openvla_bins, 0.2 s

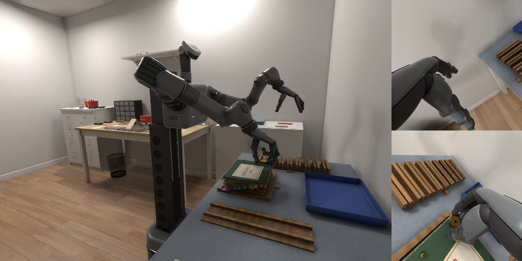R 272 116 812, 2 98 19, 99 0 -11, 30, tips 17 23 124, 26 70 125, 6 69 124, -13 40 66. L 506 -111 1095, 3 98 19, -89 -6 46, 96, tips 17 13 122, 29 -106 123, 6 -107 125, -18 -107 121. Base. Camera 348, -3 -98 -19

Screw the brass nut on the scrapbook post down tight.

127 128 128 127 87 120 80 128 128 128 128 128 128 128 128 128 128 128 128 128 128 128 128 128 128 255 128 128 128 128 128 128 128 128 128 128 128 128 128 128 128
